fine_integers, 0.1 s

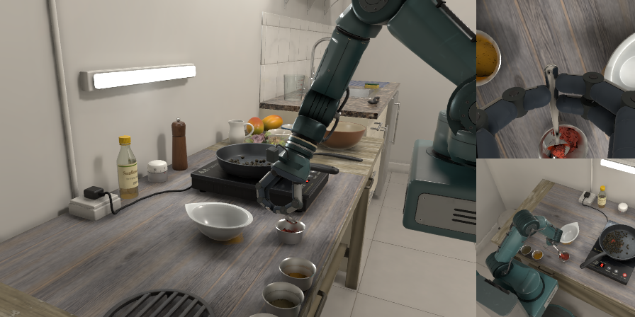R 391 108 106, 25 41 -88, 95 -30 13, 3, tips 0 -11 108, 10 7 110, -10 6 110. Camera 158 744 426, 42 -86 -30, -90 -44 1
39117,10840,10634,-22946,-17463,-6858,276,0,-1062,10834,967,669,10973,-967,638,11014

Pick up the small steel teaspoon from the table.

37535,11048,11012,-21009,-18897,-6840,0,0,381,9817,967,-565,10145,-967,-659,10018
